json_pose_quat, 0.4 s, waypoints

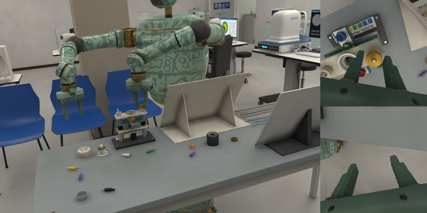R 543 -336 144, 1 1 -100, 86 -51 1, 60. L 446 -33 177, 0 0 -100, -7 100 0, 35. Base. Camera 1560 471 603, -88 -33 -34, -32 94 -7
{"right": {"position": [0.543, -0.336, 0.144], "rotation": [0.001, -0.868, -0.496, -0.006], "gripper": 0.060}, "left": {"position": [0.446, -0.033, 0.177], "rotation": [0.000, 0.034, -0.999, 0.000], "gripper": 0.035}, "base": [0.000, 0.000, 0.000]}

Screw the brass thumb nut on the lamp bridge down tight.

{"right": {"position": [0.543, -0.336, 0.145]}, "left": {"position": [0.446, -0.032, 0.177], "rotation": [0.002, 0.138, -0.990, 0.001], "gripper": 0.000}}
